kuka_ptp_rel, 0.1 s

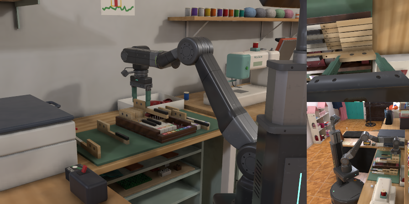R joints -45 47 41 0 91 -86, 564 406 113, 0 0 -100, 76 65 0, 89. Torso joints 226. Base. Camera -905 351 469, 97 0 -24, 0 -100 0

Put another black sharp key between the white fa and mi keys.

PTP_REL {A1 0.00, A2 0.06, A3 0.37, A4 0.00, A5 -0.44, A6 0.00}
GRIP(76.2)
